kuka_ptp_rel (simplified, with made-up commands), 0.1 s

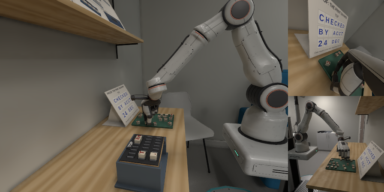R joints -3 20 118 -74 51 103, 603 -102 17, 3 -5 -100, 40 -91 6, 4, tips 24 48 155, 26 84 157, 9 62 97, -14 58 87, -31 57 78. Torso joints 440. Base. Camera 418 679 379, 24 -94 -24, -97 -24 -3

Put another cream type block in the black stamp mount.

PTP_REL {A1 -0.68, A2 -1.14, A3 -0.55, A4 1.35, A5 2.26, A6 -1.81}
GRIP(0.3)
